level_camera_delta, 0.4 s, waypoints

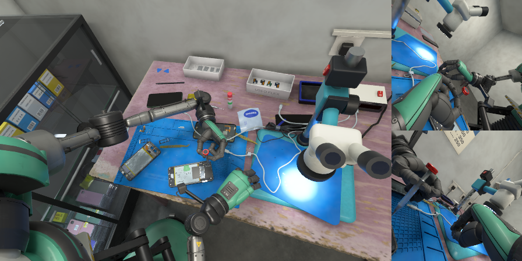R 61 646 214, 49 79 37, 56 -61 56, 0, tips 13 39 123, 21 48 125, 4 50 125, -12 51 122, -28 53 109. L -61 607 264, -45 14 -88, -89 -2 45, 0, tips 18 -37 106, 19 -53 107, 6 -46 62, -10 -43 56, -22 -42 51. Camera 694, -13 84 52, 99 15 0

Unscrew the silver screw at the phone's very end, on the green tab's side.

R500500500500500500501t501503500i500502500m500500500r500500500l500501500 L501501499500500500501t502485492i503516488m500500501r500500500l500500500
